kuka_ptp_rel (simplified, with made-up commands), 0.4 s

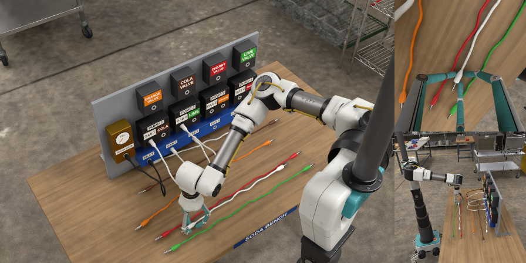R joints 77 10 -119 100 70 -62 -69, 445 80 12, 0 0 -100, -98 22 0, 24, tips 0 -19 200, 16 9 199, -16 9 200. Torso joints 469. Base. Camera -214 737 1492, 47 -50 -73, -73 -68 -1

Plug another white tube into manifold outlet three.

PTP_REL {A1 -0.01, A2 -0.01, A3 0.01, A4 -0.05, A5 0.03, A6 0.01, A7 -0.06}
GRIP(14.8)
SET_thumb({thumb_x 0.0, thumb_y 4.5, thumb_z 0.4})
SET_index({index_x -4.9, index_y -3.0, index_z 0.3})
SET_middle({middle_x 4.6, middle_y -3.0, middle_z 0.7})
